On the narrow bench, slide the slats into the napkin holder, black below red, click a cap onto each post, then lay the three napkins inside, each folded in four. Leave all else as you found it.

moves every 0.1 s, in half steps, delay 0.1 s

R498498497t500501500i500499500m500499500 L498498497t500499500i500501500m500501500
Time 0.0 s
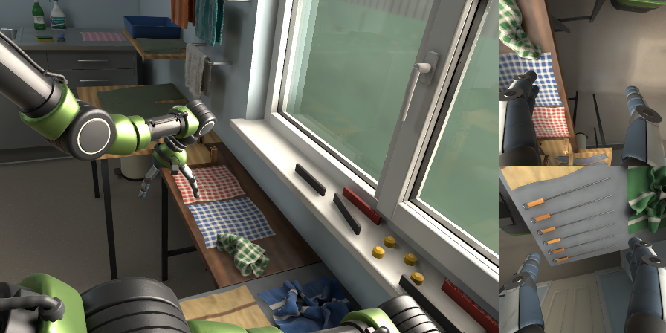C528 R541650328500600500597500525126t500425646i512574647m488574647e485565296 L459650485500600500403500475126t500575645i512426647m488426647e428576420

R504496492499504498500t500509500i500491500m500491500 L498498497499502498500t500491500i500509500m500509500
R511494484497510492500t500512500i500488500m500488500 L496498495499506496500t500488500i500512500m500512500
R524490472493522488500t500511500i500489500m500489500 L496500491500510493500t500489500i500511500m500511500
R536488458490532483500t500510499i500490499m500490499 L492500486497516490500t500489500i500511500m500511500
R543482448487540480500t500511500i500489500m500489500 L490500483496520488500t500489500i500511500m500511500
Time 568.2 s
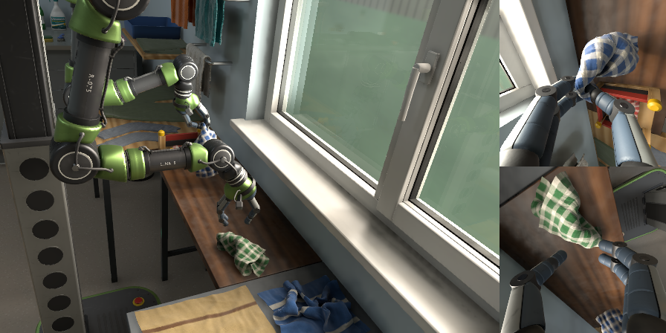C528 R508671489499600508400500491047t500467646i512532647m488531647e412607448 L471643591557580520421560490000t500506645i512496648m488501645e376610554

L469526496486464485500
L480550490488470494500
L494570482489482506500
L505578474490490513500
L514576465490496517500
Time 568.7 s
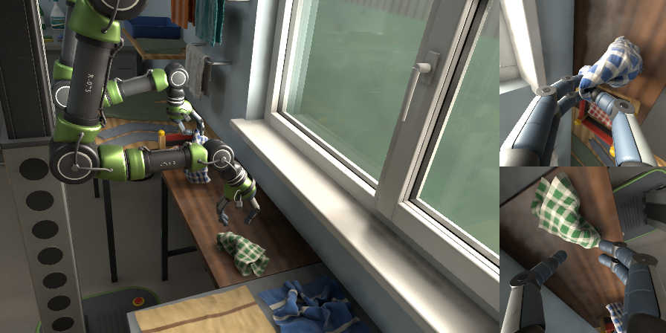C528 R508671489500600509400500491047t500467646i512532647m488531647e412607448 L467651590557578526429562468000t500506645i512496648m488501645e368608550

L519574458492500519500
L523570450492500519500
L525566446492500519500
L525564441492500519500
L527560440492500519500
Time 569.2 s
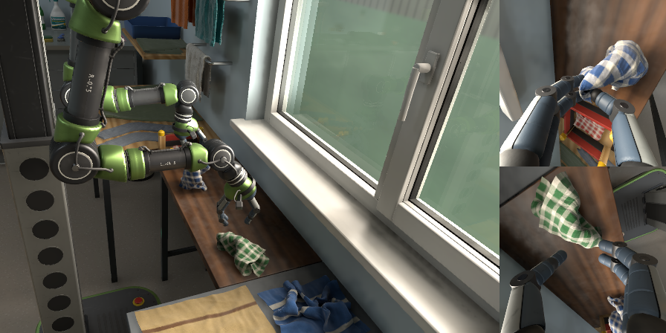C528 R508671489499600508400500491047t500467646i512532647m488531647e412607448 L471666581546586522422551464000t500506645i512496647m488501645e374609555

L529556436490500517500
L531552434490500517500
L531546429491500514500
L533540428492502513500
L533536425494502512500
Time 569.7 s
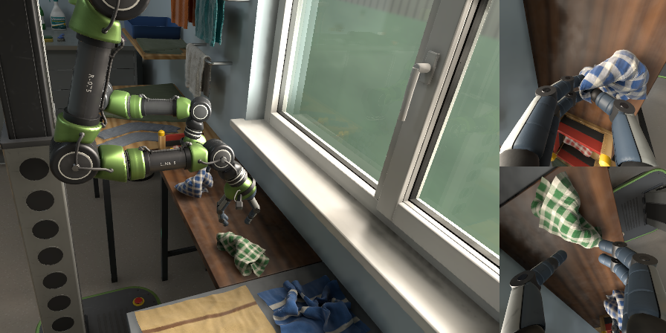C528 R508671489499600508400500491047t500467646i512532647m488531647e412607448 L477677568536592517417540461000t500506645i512496648m488501645e385611558

L534532422494500512500
L534532422494500512500
L534530422493500510500
L532528426494500509500
L529526433494500509500
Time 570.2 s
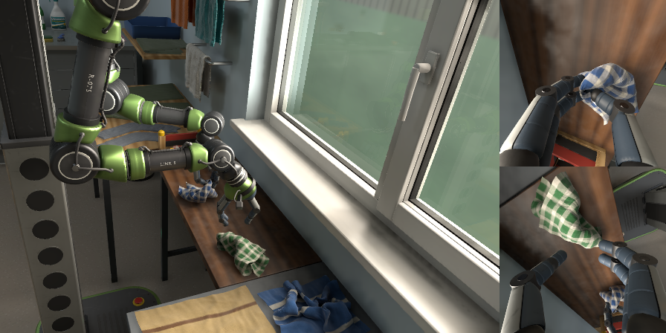C528 R508671489499600508400500491047t500467646i512532647m488531647e412607448 L484684553528595513414531460000t500506645i512496648m488501645e397611559

L523520445496500508500
L518516457
hold
L503504488498500501500
L499500496
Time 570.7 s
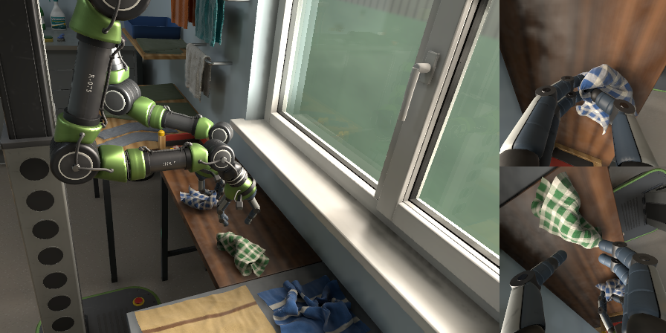C528 R508672489499600509400500491047t500467646i512532647m488531647e412607448 L488687544524596512412527460000t500506645i512496648m488501645e407609557

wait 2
Lt500471481i500527484m500520487
Lt500481488i500517490m500510493
Lt500501497i500497497m500491499
Lt500516501i500484499m500483501
Lt500519502i500481500m500476502
Lt500519503i500482501m500477502
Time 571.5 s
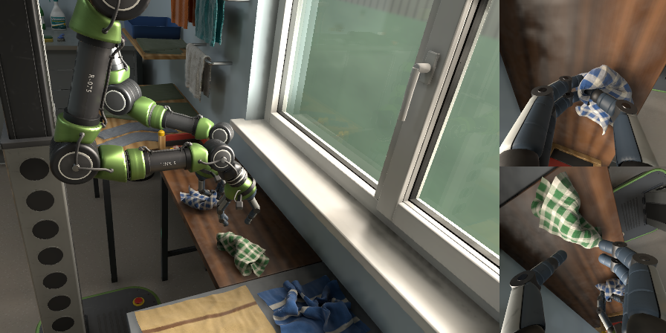C528 R508671489499600509400500491047t500467646i512532647m488531647e412607448 L488687543524596511412527460000t500509643i512492646m488495644e407609557

Lt500508501i500491500m500488501
Lt500502500i500498500m500497500
Lt500499500
hold
Lt500499500
hold
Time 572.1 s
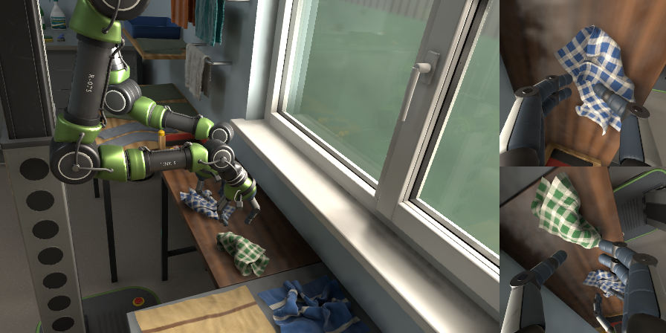C528 R508671489499600509400500491047t500467646i512532647m488531647e412607448 L488687543524596511412527460031t500525646i512477646m488477646e407609557

hold
L500482497500500497500
L500464497504500492500
L495436504506500485500
L485420516509500478500
L469418538511500474500
L456426558512500473500
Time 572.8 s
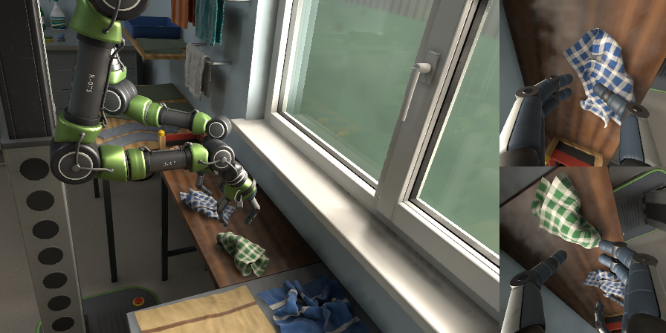C528 R508672489499600509400500491047t500467646i512532647m488531647e412607448 L488680544530594514414533461031t500524646i512477646m488477646e402610557

L447438575511500474500
L443448583512500476500
L441462587508500481500
L440476590506500485500
L439488591
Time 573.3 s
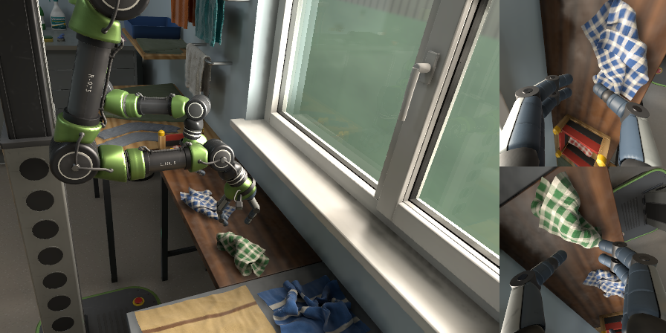C528 R508671489499600509400500491047t500467646i512532647m488531647e412607448 L479667558545587520421549464031t500524646i512477646m488477646e382610560

L438498594
L442502589
L446504581
L455502566
L466502551503498500500
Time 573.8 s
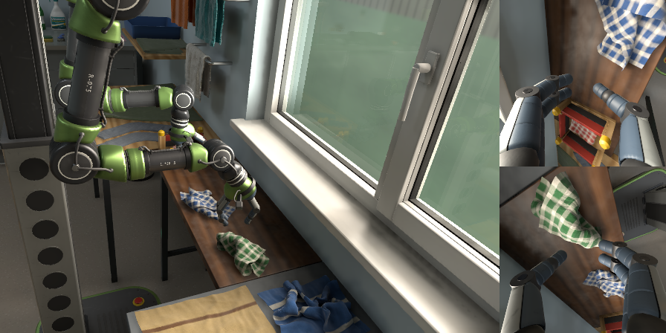C528 R508671489499600509400500491047t500467646i512532647m488531647e412607448 L468666575548585521423553464031t500524646i512477646m488477646e370608555

L478502531
L489500516
hold
hold
hold
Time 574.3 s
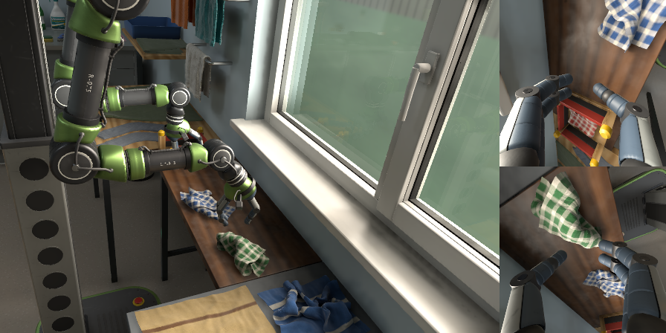C528 R508671489499600508400500491047t500467646i512532647m488531647e412607448 L463667582548585522423553464031t500524646i512477646m488477646e367608552

R499500518498496501500t500504500i500496500m500496500 L501506494500502503500t500495500i500504500m500504500
R496500541497492500500t500512500i500488500m500488500 L503514488498506507500i500505500
R494502572494484499500t500512500i500488500m500488500 L506528478494510512500t500495500m500504500
R492502596494478499500t500508500i500492500m500493500 L508538471493512518500t500497499i500502500m500501500
R490504613492474499500t500509497i500493498m500493498 L509544466491514522500t500492497i500506498m500506498
R490506620492472499500t500503500i500497500m500497500 L511546462492516523500t500498500i500501500m500501500
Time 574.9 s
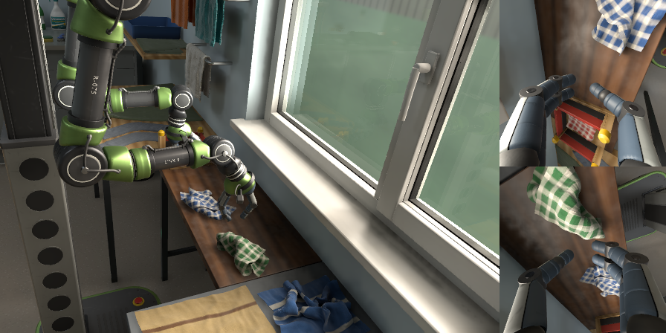C528 R507672497499600506401500485025t500479646i512521647m488521647e417608447 L464670579544588518419548466021t500519646i512482646m488480646e370608554

R487514622493470498500t500508497i500494498m500494498 L511546462491516524500t500495499i500504499m500504499
R486520621494470499500t500515494i500489496m500488496 L513546460492516523500t500504501i500498501m500499501
R486528618497468500500t500501500i500499500m500499500 L511546462492516523500
R485534614497468500500t500504499i500497499m500496499 L510546460492516523500t500504501m500499501
R487540605500468500500t500490504i500506503m500506503 L510544463494516522500
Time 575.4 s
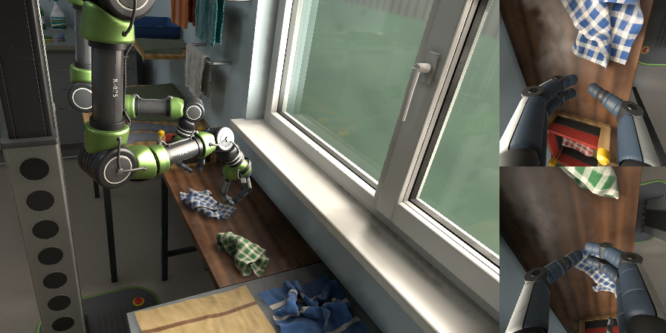C528 R505675521500600500406500465002t500492641i512511644m488511644e431610452 L466680572531594510409533473017t500517645i512484646m488483646e380610557

R485542594500470500500t500493503i500504502 L509538466496514521500
R488536577502476499500 L507532472496512518500
R491530557502482499500 L504524479497508512500
R494518535503488500500 L502514486
L501506492500502503500
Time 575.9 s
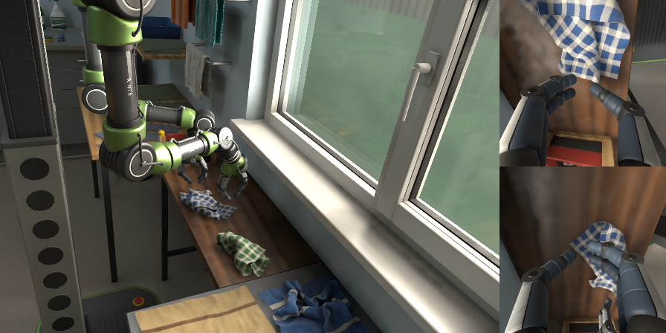C528 R503683539500600499414500449017t500482645i512516646m488517647e439611461 L468687566519598504404519481019t500519645i512483646m488482647e390611559

R496502505
hold
R497498500500500500500
hold
hold
R499506498 L493502500498496501500
